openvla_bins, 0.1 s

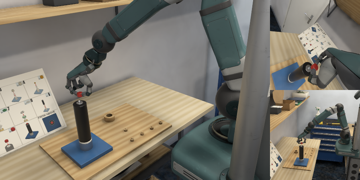R -199 23 935, 5 90 43, -92 -12 37, 8, tips 18 31 106, 18 62 108, 6 45 62. Base. Camera 665, -5 -90 -43

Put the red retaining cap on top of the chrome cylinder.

128 128 128 128 128 128 0 128 128 128 128 128 128 128 128 128 128 128 128
